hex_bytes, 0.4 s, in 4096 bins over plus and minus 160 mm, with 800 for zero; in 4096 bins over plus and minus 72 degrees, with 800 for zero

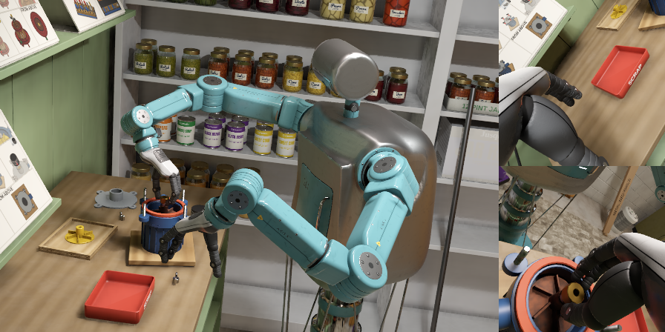R -164 733 1681, -1 100 1, 80 1 -61, 29, tips 15 25 124, 24 70 126, 6 69 125. L -54 671 1213, 0 100 0, 89 0 -45, 96, tips 15 12 123, 21 -106 124, 4 -106 125. Base. Camera 1760, 3 35 94, 100 -9 0

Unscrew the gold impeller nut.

7FE7F88007FF809CFFB398008008007F97F4808800800800800800800800800800000800800800800800800800800800800800800
